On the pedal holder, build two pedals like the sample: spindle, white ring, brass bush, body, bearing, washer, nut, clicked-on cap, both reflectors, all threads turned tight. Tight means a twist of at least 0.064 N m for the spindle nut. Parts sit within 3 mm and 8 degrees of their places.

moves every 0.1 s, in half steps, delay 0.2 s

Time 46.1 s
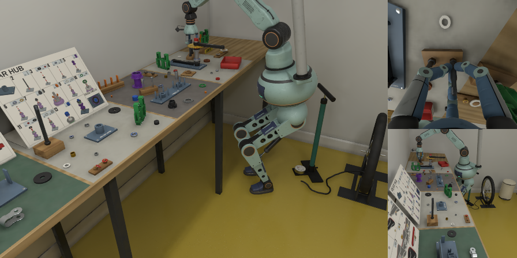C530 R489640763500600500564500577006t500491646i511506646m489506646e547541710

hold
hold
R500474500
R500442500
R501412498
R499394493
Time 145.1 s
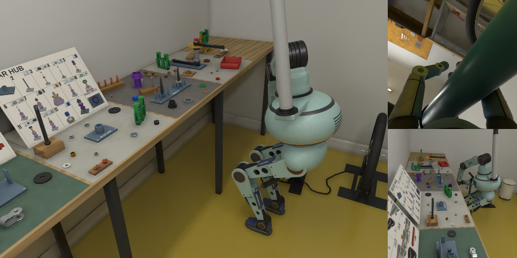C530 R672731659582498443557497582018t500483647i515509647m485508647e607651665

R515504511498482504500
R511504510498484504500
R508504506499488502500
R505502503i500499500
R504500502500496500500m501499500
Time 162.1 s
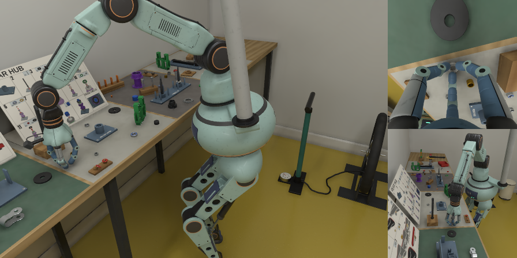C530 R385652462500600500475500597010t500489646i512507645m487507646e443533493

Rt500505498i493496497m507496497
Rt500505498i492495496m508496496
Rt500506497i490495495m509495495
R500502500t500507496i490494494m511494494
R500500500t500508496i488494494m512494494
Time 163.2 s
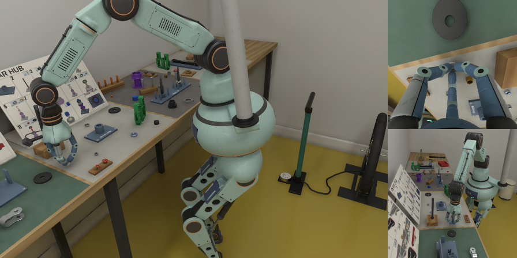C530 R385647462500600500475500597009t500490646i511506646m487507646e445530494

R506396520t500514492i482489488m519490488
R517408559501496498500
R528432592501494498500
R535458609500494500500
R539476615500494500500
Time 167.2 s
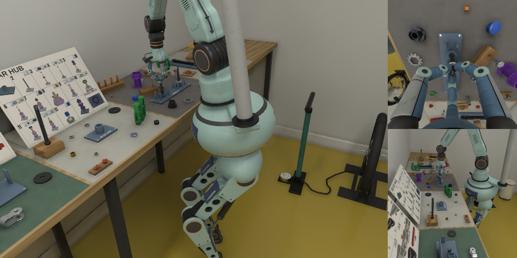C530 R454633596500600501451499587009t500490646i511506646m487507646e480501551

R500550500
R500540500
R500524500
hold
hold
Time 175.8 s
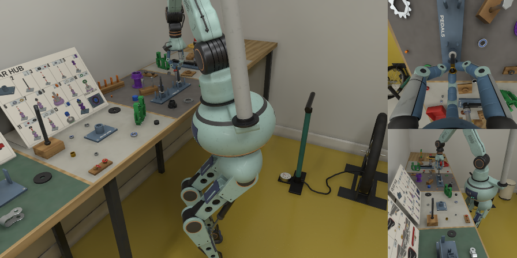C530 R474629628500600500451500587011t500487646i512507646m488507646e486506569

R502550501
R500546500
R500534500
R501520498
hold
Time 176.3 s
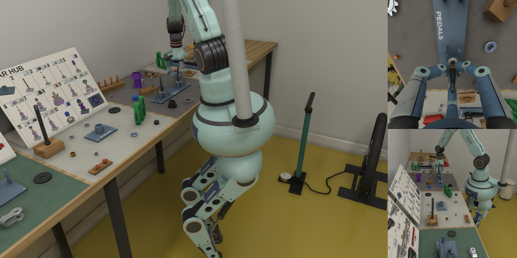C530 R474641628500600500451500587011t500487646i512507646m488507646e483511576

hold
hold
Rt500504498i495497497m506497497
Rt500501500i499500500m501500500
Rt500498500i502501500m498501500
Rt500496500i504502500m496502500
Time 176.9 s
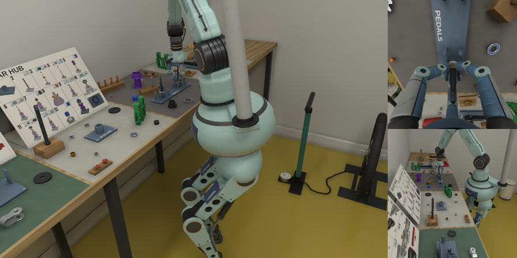C530 R474643628500600500451500587012t500487646i513508646m487507646e483512576

Rt500496500
Rt500496500
Rt500497500
Rm499501500
R499484502
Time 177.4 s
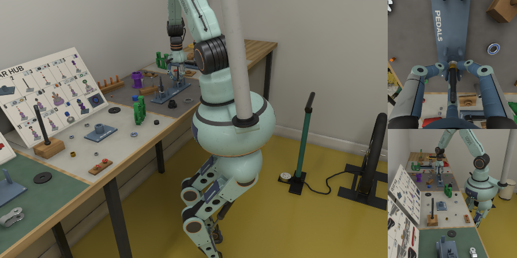C530 R474643628500600500451500587022t500481647i517510646m483509647e483512576

R499456502
R498426495t500498500i501501500m499501500
R492400485
R478398466
R463412443500498500500
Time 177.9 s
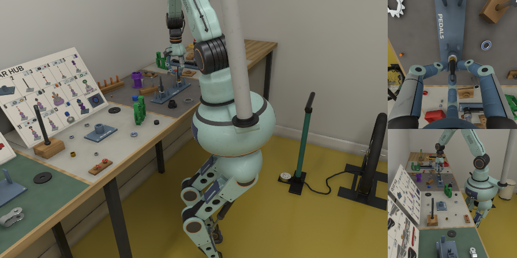C530 R473628627500600500451500587025t500479647i517510646m482510647e486505567

R448440421500496500500
R438470405498494499500
R434492399498494499500
R433500396497494501500
R432502394497494501500
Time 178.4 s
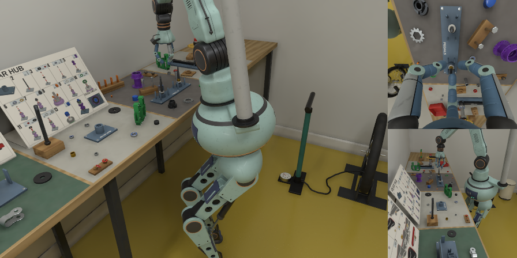C530 R459614606501600501448500585026t500479647i518511646m482511647e488496545

R433504392
R434506395499496502500
R434510395499494502500
R433512392497494501500
R433512392497494501500
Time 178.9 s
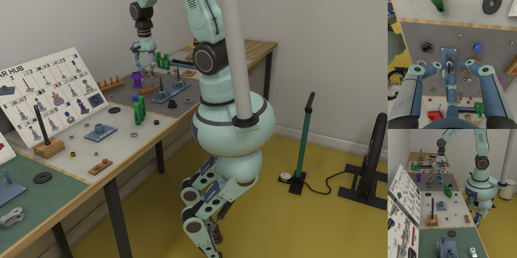C530 R441615577500600501444499583026t500479647i518511646m482511647e488494533

R435512393497494501500
R435512393497494501500
R435512393497494501500
R434514390497494501500
R436514391
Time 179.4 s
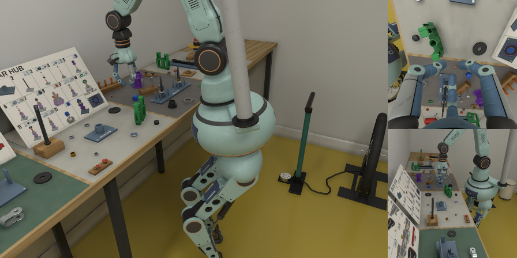C530 R424618548501600501439500579026t500479647i518511646m482511647e483496529

R436512391499496502500
R436512391499494502500
R437514389497494501500
R439514390497494501500
R439514390497494501500
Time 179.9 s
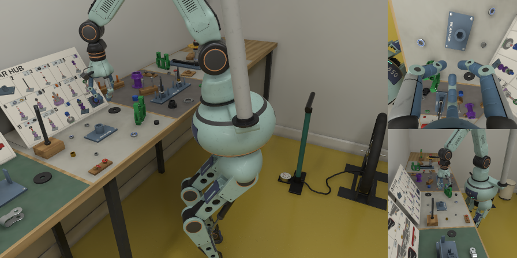C530 R406621519500600501436500577026t500479647i518511646m482511647e471501522

R439514390497494501500
R439516390497494501500
R441526393
R446542402500496500500
R458552423500496500500
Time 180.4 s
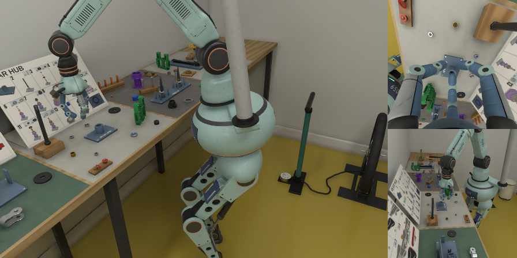C530 R390624490500600500432500573026t500479647i518511646m482511647e457511511

R474556452
R488544479497498501500
R496520494
R501506498499500502500
hold
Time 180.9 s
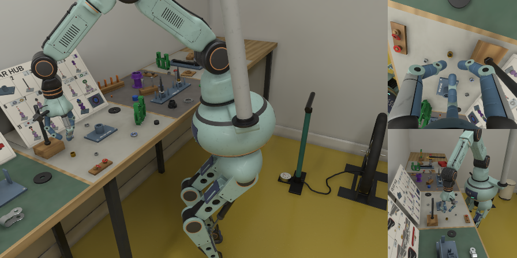C530 R384635478501600500430500572026t500479647i518511646m482511647e448521504

R500500500
R503512499
R508536497
R509556495
R506564496
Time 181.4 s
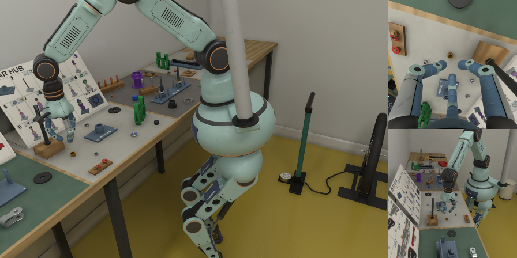C530 R385639478500600500431500572026t500479647i518511646m482511647e447523503

R503560497
R503546499
R500528500
hold
hold
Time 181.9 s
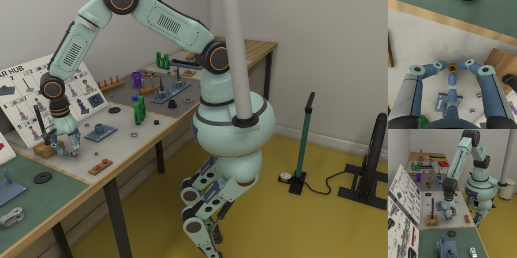C530 R385652477500600500430500572026t500479647i518511646m482511647e442529501

Rt500505500i496498500m504497500
hold
Rt500505500i496498500m504497500
Rt500505500i496497500m505497500
Rt500505500i496497500m505498500
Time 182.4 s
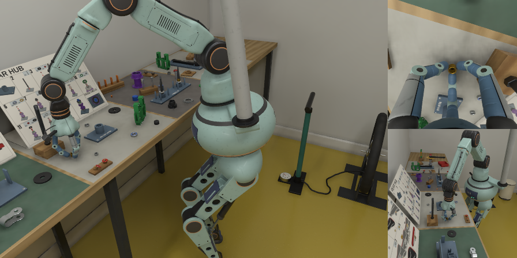C530 R385652477500600500430500572017t500483647i514509646m485508647e442529501

Rt500503500i496497500m505497500
Rt500502499i497498498m504498498
Rt500506497i492496495m508495495
Rt500509495i488494493m511493492
Ri489494494
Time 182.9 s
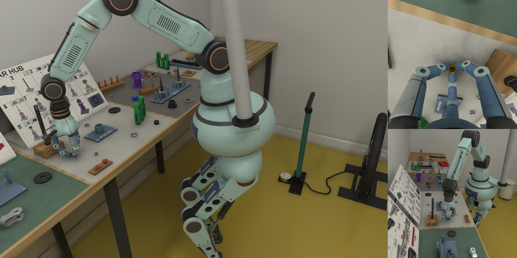C530 R385652477500600500430500572013t500486647i513507647m488507647e442529501

Rm510494494
hold
hold
R500474500
R500444500
R500410500
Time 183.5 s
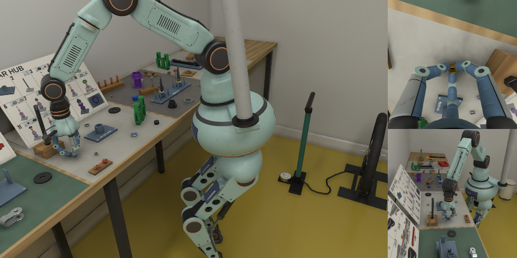C530 R385652478500600500430500572012t500486646i512507646m488507646e443528501

R504394506
R514398531500502500500
R527412561500504500500
R540438589500504500500
R549462604501506498500
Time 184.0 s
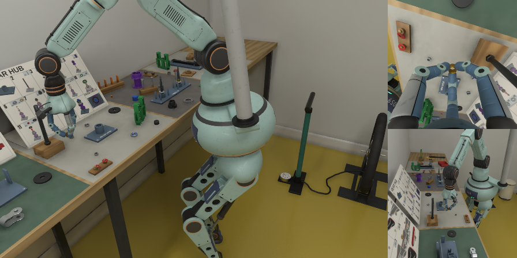C530 R388627482499600500431500573012t500486646i512507646m488507646e456513508

R552476610501508498500
R554484611501508498500
R557486615501506498500
R558486613501506498500
R559486611501508498500
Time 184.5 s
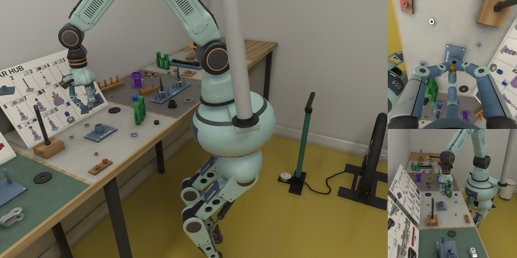C530 R402619510500600499436500577012t500486646i512507646m488507646e470501521

R559488611503508499500
R561488612503506499500
R561486610503506499500
R562486608501506498500
R563488606501506498500i489495494m509493495
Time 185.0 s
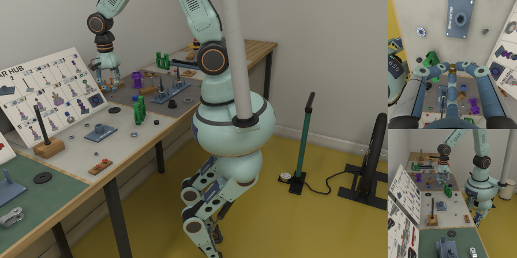C530 R418615540499600499440500580012t500486646i512507646m488507646e484495528

R565492607503508499500
R566496610503508499500
R567502608501508498500
R568508606501506498500
R568510604503506499500
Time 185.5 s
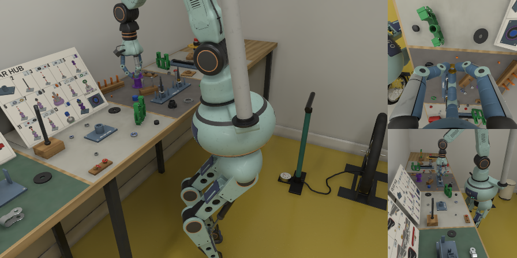C530 R436612569499600499446500584012t500486646i512508646m488506647e490494532

R566510599503506499500
R554508583503506499500
R541506563
R522504534
hold
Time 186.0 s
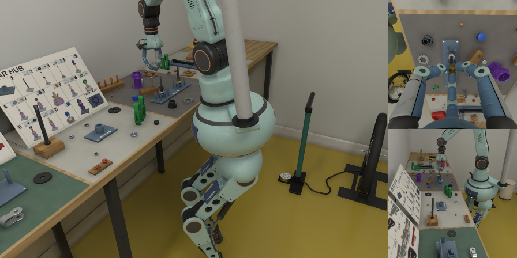C530 R453614594499600499451500587012t500486646i512508646m488506647e488495540

hold
R500500500501502498500
Ri491494495
hold
R498502499m511495495
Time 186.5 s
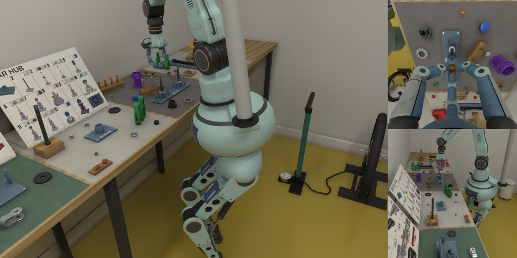C530 R455615596500600500452500587012t500486646i512508646m488506647e488495541

R500516500
R500532500
R500540500
R500538500
R501530498m510493494
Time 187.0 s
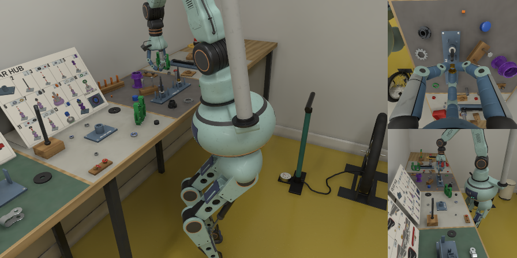C530 R455619596500600500452500588012t500486646i512507646m488507647e486497544

R501524498
R500526500
R500530500
R500534500
R500538500
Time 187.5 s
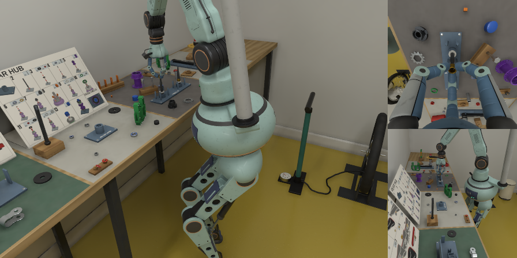C530 R455628596500600500452500588012t500486646i512507646m488506647e482499548

R500544500
R502550501
R502546501
R500536500
R500518500
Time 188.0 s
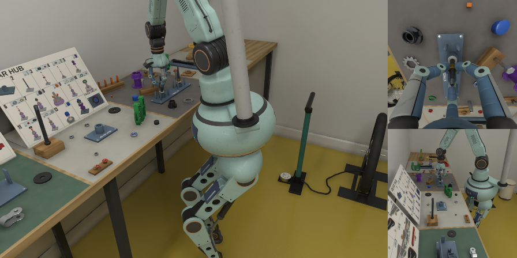C530 R455639596500600500452500587012t500486646i512507646m488506647e476504556

hold
R500500500
hold
Rt500506497i493496496m508496496
Rt500502499i498498499m503498499
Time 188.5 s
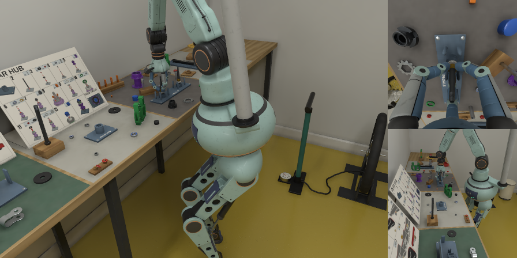C530 R455643596500600500452500587012t500486646i512507646m488506647e474505558

Rt500499500i501501500m499500500
Rt500497500i502502500m497501500
Rt500495500i504502500m496502500
Ri503502500
Ri502501500m497502500
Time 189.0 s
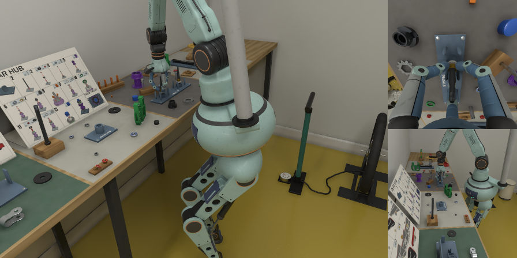C530 R455643596500600500452500587018t500483647i514509646m486508647e474505558

hold
R500496500i501500500
R500478500
R500458500t500494500i505503500m495503500
R501436498t500487500i512507500m489507500
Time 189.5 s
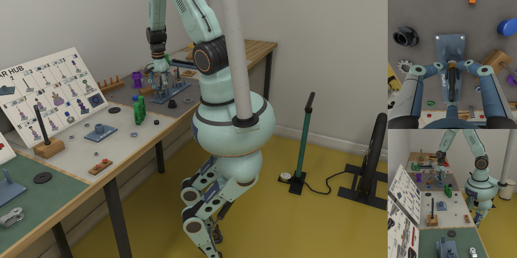C530 R455641596500600500452500588023t500480647i517510646m483509647e475504556

R501424498
R502428501
R499442502
R499466502
hold
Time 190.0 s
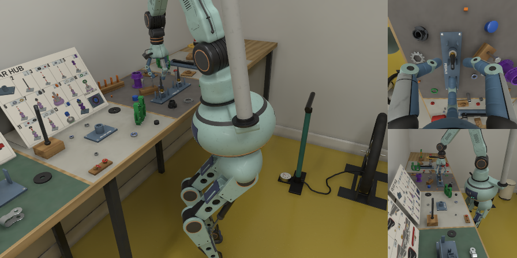C530 R455623596500600500452500587049t500468647i528516646m472516647e485497545

R500500500
hold
hold
B498497500
B494491500
B490485499
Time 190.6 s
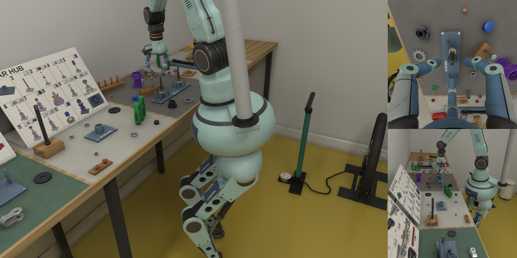C530 R455622596500600500452500587050t500467647i529516646m472516647e485497545

B486479499
B483474499
B480470499
B478467499
B477465499
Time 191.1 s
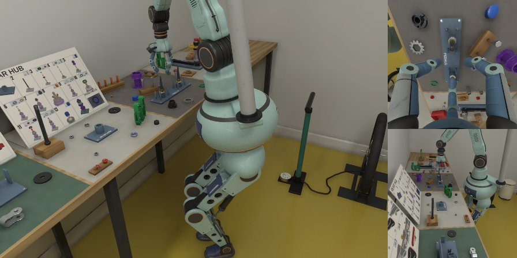C530 R461622607500600500452500588050t500467647i529516646m472516647e492497557

B477465499
B478466499
B478467499
B480470499
B483474499
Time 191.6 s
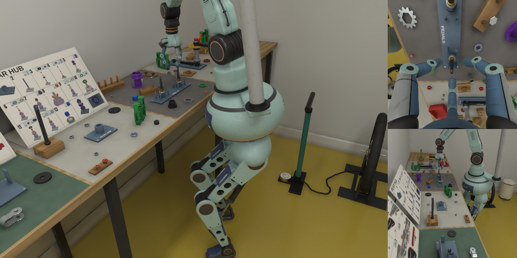C530 R472622627500600500452500588050t500467647i529516646m472516647e503497577

B486479499
B489484500
B493490500
hold
hold
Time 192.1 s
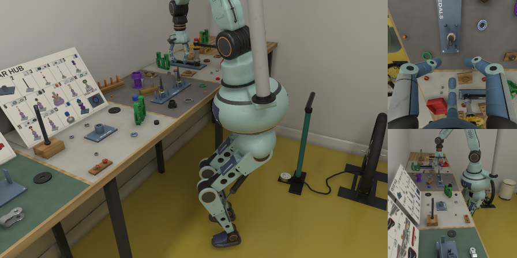C530 R480622640500600500452500588050t500467647i529516646m472516647e510497588

hold
hold
hold
hold
hold
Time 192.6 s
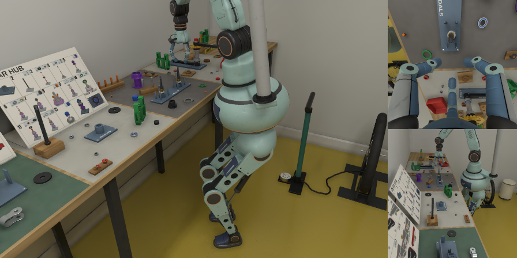C530 R480622640500600500452500588050t500467647i529516646m472516647e510497588

R486482483500494500500
R473464463500490500500
R457462440500484500500
R444470421500476500500
R438482410500472500500
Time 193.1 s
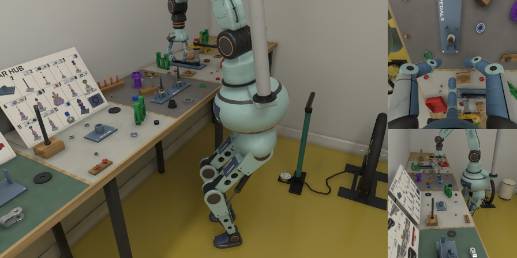C530 R476617635500600500448500585050t500467647i529516646m472516647e512495582

R438492405497472501500
R440496402497472501500
R442496401499472502500
R444498397499472502500
R448498394497472501500
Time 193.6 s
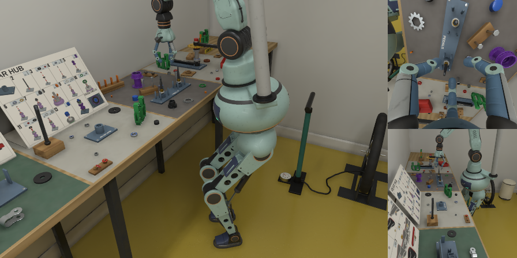C530 R460613610500600501428500569050t500467647i529516646m472516647e514494573

R453498392497472501500
R455498393497470501500
R458504390498470499500
R461512389498472499500
R465518389497472501500
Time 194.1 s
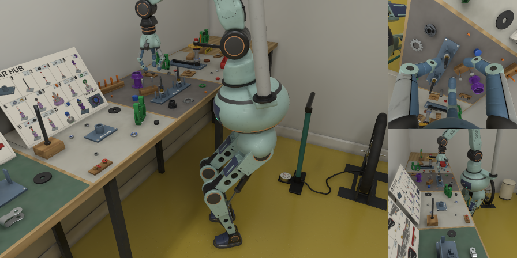C530 R447613582500600501412500548050t500467647i529517646m472516647e511494569

R469520391497472501500
R473520393497472501500
R476518399497474501500
R481514416497480501500
R487510437497486501500
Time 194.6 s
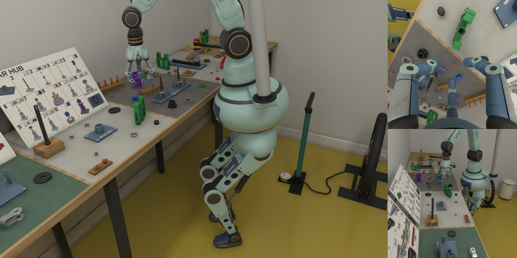C530 R438617553500600501403500524050t500467647i529517646m472516647e501498563

R494506466497492501500
hold
R500502500500500500500
hold
hold
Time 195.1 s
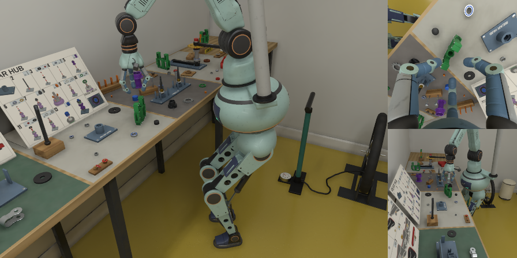C530 R436619541500600500401500515050t500467647i529517646m472516647e498500560

hold
hold
R500520500500498500500
R500542500500496500500
R499560502
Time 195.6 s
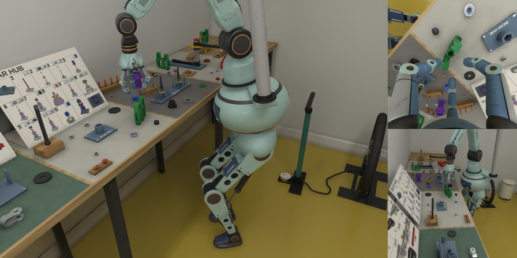C530 R436621541500600500401500514050t500467647i529517646m472516647e497500560

R501568503
R502564501
R501554498
R500542500
R500530500
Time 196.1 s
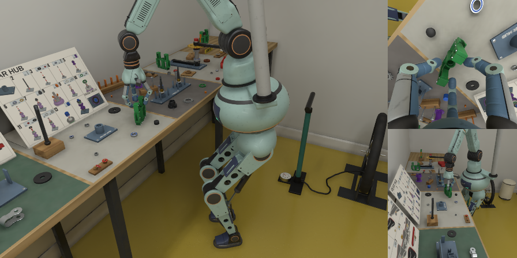C530 R436637542500600500401500513050t500467647i529517646m472516647e487507557

R500516500
hold
hold
Rt500505500i496498500m505497500
hold
Rt500505500m505497500
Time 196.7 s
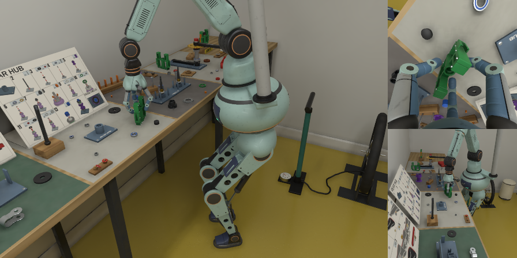C530 R436641541500600500401500513048t500468647i528516646m472516647e484509556

Rt500505500i496498500m505497500
Rt500505500i496498500m505497500
Rt500505500i496498500m505497500
Rt500505500i496498500m505497499
Rt500505500i496498501m505497500
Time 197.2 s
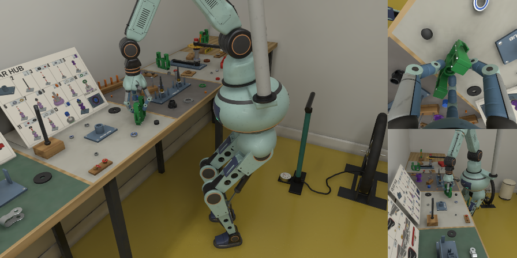C530 R436641541500600500401500513032t500477647i522513646m480511647e484509556

Rt500499500m501500500
Ri496497500
Rt500499499i495496499m499500499
Ri495496499
Ri495496500
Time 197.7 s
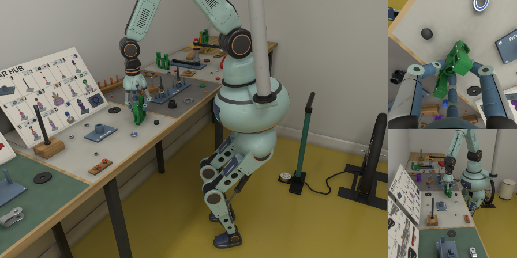C530 R436641541500600500401500513027t500476647i517511647m482511647e484509556

Ri499499500m500499500
Rt500505498i497498497m505497498
Rt500508497i494496495m508495496
Rt500506498i495496497m506496497
Rt500506498m504496498
